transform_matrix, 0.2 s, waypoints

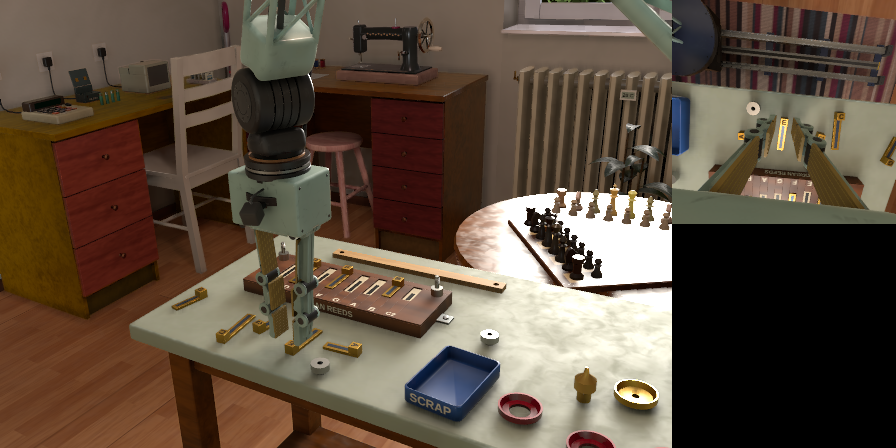R 696 -325 811, 0 0 -100, 100 -3 0, 32. Base. Camera 147 381 1326, 51 -78 -37, -85 -53 -4
matrix: 0.032 0.999 -0.001 0.696 0.999 -0.032 0.001 -0.325 0.001 -0.001 -1.000 0.811; gripper: 0.032
base: 0.000 0.000 0.000

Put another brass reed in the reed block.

matrix: 0.033 0.999 -0.003 0.697 0.999 -0.033 -0.002 -0.326 -0.002 -0.002 -1.000 0.793
